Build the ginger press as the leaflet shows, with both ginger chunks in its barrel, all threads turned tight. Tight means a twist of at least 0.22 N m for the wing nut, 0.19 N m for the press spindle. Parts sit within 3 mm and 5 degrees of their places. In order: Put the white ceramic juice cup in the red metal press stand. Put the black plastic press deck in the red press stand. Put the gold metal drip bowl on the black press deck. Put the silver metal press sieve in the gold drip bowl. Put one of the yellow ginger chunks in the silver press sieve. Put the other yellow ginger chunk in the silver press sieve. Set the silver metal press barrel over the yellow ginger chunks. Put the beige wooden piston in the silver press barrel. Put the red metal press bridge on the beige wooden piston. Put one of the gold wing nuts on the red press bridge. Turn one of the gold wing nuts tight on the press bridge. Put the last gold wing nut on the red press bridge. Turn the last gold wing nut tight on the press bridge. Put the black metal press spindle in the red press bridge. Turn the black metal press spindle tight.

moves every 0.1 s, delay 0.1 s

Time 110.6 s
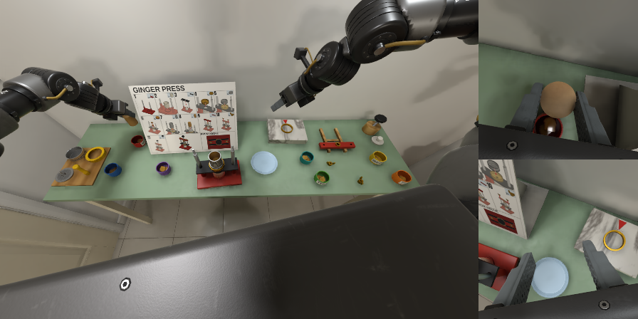C559 R536596364468585542579500561058e616519324 L374628385499586552600500501038e369554289

L502450473
L509452473499501500500
L519456474499501500500
L530462476499501500500
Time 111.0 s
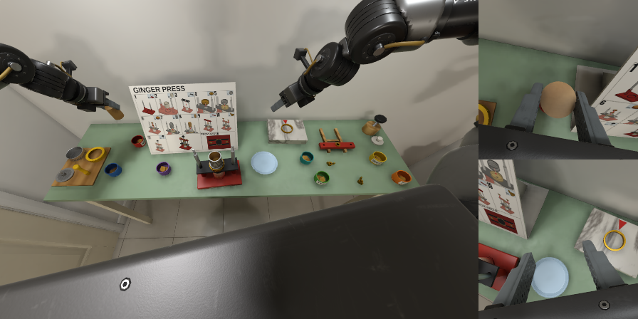C559 R536596364468585542579500561058e617519324 L376606374500585552600500500038e361542279

L540470478499501500500
L548479481
L552487484e511485511
L555490485e516484516
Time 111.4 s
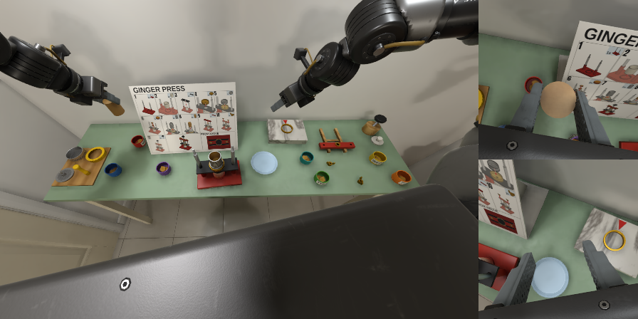C559 R536596364468585542579500561058e616519324 L391593364501585552600500499038e360535277

L556492486499501500500e520479518
L556492486e525472519
L556492486e529468519
L555493486e533468519
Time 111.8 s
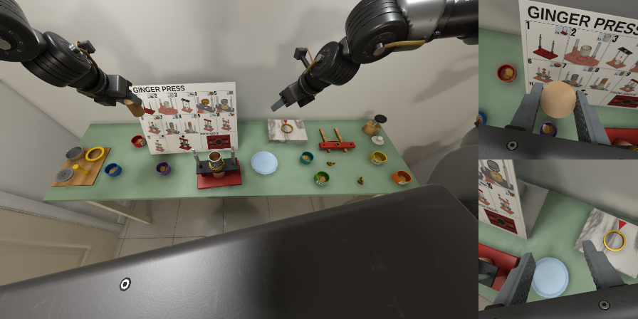C559 R536596364468585542579500561058e616519324 L415589358501586552600500498038e368525284

L555493486e536470519
L554492486500501500500e539473519
L554493485e544470516
L553496483e546473515
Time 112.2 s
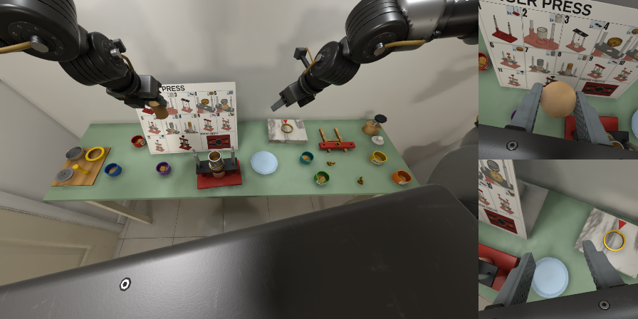C559 R536596364468585542579500561058e616519324 L438586352501586552600500497038e384513292

L552501478e545483516
L548507473499501500500e545488515
L542516469e548485510
L535523466e548489509
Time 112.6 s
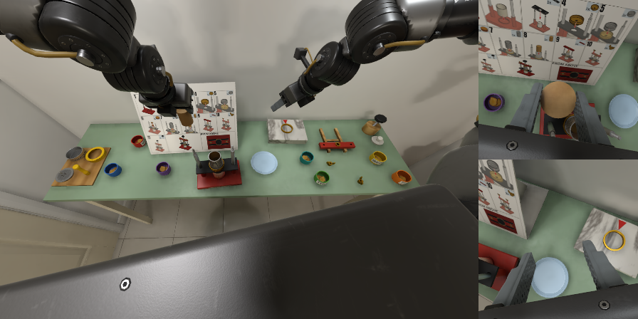C559 R536596364468585542579500561058e616519324 L460586343502586551600500497038e404504299

L528529462500501499500e547500511
L522533460
L519535461e555507510
L518536461e566505505
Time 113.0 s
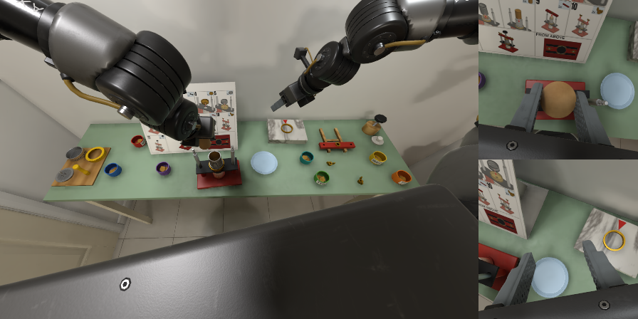C559 R536596364468585542579500561058e616519324 L473598328503586552600500495038e425503304

L514528469e555507502
L507513484
hold
hold
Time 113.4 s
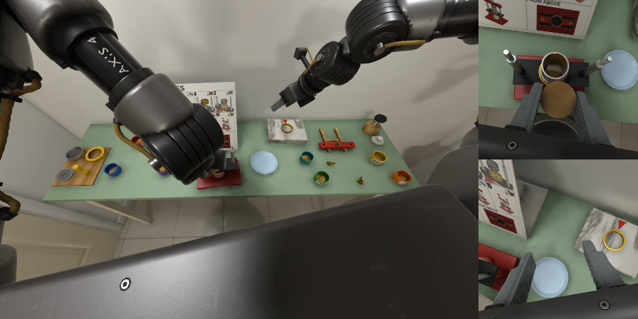C559 R536596364467585542579500561058e615519324 L479609315503586552600500495038e445505306

hold
hold
hold
L502500499
